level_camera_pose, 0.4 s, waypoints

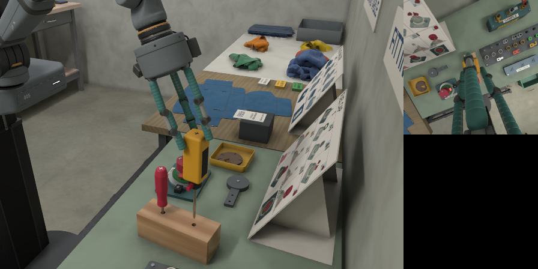R -5 345 640, 37 90 -21, -3 -22 -98, 50. Base. Camera 646, 1 47 88, 100 -3 0
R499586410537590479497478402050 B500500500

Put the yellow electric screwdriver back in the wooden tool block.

R499592410537590478498477403041
